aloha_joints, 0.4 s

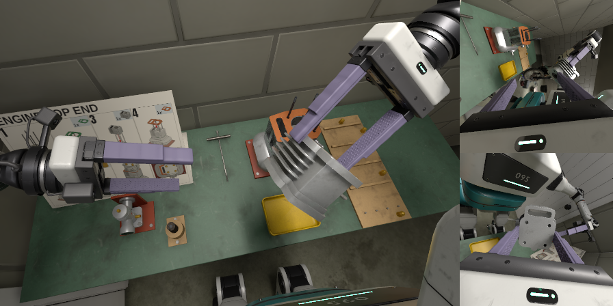R joints 89 35 -54 95 -42 91 -89, 340 -24 399, -44 68 -58, 41 73 55, 87. L joints 106 87 -97 112 -21 70 -162, 361 200 333, 0 -94 -34, 1 -34 94, 110. Torso joints 328. Base. Camera 204 136 708, 44 -7 -90, -14 -99 1
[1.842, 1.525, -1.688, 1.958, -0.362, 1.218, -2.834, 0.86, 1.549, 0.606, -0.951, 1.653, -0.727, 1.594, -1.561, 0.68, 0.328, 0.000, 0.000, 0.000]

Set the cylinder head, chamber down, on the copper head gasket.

[1.842, 1.527, -1.688, 1.959, -0.362, 1.218, -2.835, 0.86, 1.698, 0.546, -1.047, 1.471, -0.791, 1.782, -1.432, 0.60, 0.329, 0.000, 0.000, 0.000]
